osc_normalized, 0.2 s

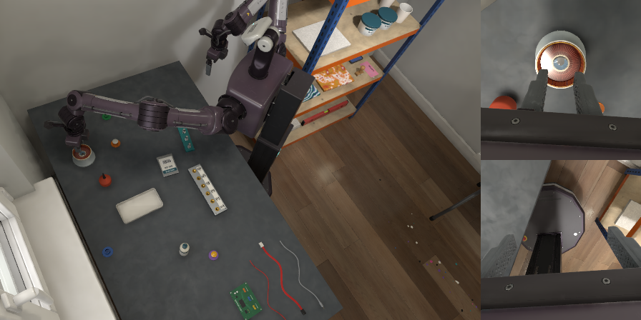R 286 -112 186, 0 0 -100, 0 -100 0, 110. L 535 524 107, 5 3 -100, 45 -89 0, 30. Base. Camera -180 996 1489, 9 -49 -87, -87 -47 18

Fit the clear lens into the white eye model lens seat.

[0.000, 0.000, 0.000, 0.000, 0.000, 0.000, -1.00, -0.001, 0.002, 0.131, 0.000, 0.000, 0.000, 0.45, 0.000, 0.000, 0.000]
